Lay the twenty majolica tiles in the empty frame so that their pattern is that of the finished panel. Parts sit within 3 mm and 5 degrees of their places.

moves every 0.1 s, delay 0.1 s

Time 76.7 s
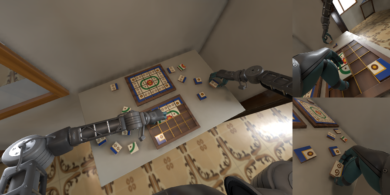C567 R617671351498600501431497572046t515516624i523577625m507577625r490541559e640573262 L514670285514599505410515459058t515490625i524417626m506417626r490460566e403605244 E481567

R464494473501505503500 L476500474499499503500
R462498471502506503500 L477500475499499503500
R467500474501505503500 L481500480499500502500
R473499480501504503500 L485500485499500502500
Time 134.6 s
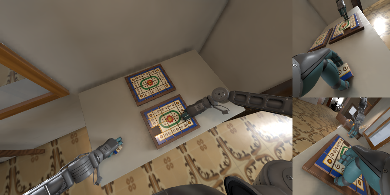C567 R563674295486599502410488458046t515516624i524577625m506577625r490542558e641573261 L454680249501600501435501424057t515489624i524417626m506417626r490460566e372593181 E481567

Rt500498500i500502500m500502500 Li500505500m500505500
Rt500495500i500504500m500504500 Lt500496500i500505500m500505500
Rt500495500i500505500m500505500 Lt500499500i500501500m500501500
Lt500494499i500502499m500502499r500500498
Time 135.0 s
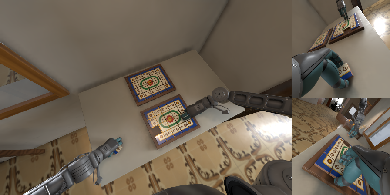C567 R563674295486599502410488458051t515515624i524580625m506580625r490542558e641573261 L454680249501600501435501424047t515485624i524423626m506423626r490460566e372593181 E481567

Rt500495500 Lt500492499m500502499r500500497
Rt500495500 Lt500492499i500504499m500504499
Rt500495500 Lr500500497
Rt500495500 Lr500500497
R501499500 L500498500
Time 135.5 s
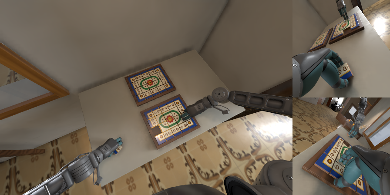C567 R563674295486599502410488458057t514511624i524583625m506583626r490542558e641573261 L454680249501600501435501424046t515484624i524422625m506422625r490460563e372593181 E481567

R501497500 L500496500i499504500r500500497
R500493500t501499500r500500501 L501492500
R501489502t501502500r500499504 L502488501
R505486505500500499500r500499506 L507485503500501500500r500499499
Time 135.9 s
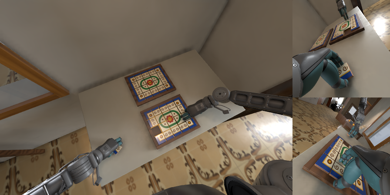C567 R563673295486599502410488458060t514508624i524583625m506583626r490542558e641572260 L454678249501600501435501424046t515484624i524423625m506423625r490460559e372592181 E481567

R510485509r500499505 L514483505500503499500
R515485513500500498500r500499504 L521484509500505499500
R518485515499499497500 L529487513500506498500t501493500r500499499e504514527
R519486517499500497500r500500502 L536491516501508498500
